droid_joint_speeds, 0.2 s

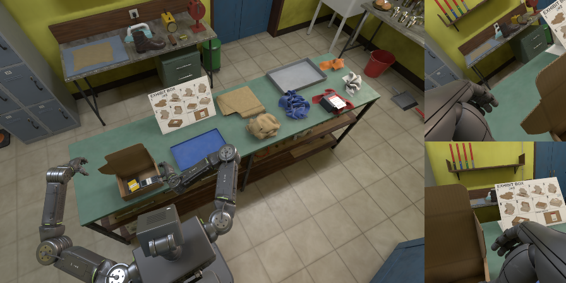R joints 98 43 -116 133 14 -76 160, 511 -71 1013, 49 57 -66, 82 -56 12, 47, tips 13 10 105, 17 70 106, 3 70 105, -11 71 102, -23 70 93. L joints 86 47 -63 80 75 -73 27, 646 245 1127, 2 -19 -98, -99 12 -5, 57, tips 13 -4 104, 18 -74 105, 3 -74 105, -10 -75 102, -23 -76 91. Torso joints 727. Base. Camera -109 -87 2177, 47 -24 -85, -48 -88 -1

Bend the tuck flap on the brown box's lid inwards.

[-0.09, -0.02, 0.01, -0.05, -0.15, -0.08, 0.18, 0.39, 0.000, -0.010, 0.000, 0.000, 0.000, 0.000, 0.000, 0.000, 0.000, 0.000, 0.000, 0.000, 0.000, 0.000, 0.000, 0.27, -0.32, -0.34, -0.23, -0.01, 0.08, 0.28, 0.31, 0.000, 0.000, 0.000, 0.000, 0.000, 0.000, 0.000, 0.000, 0.000, 0.000, 0.005, 0.000, 0.000, 0.000, 0.000, 0.007, 0.000, 0.000, 0.00]
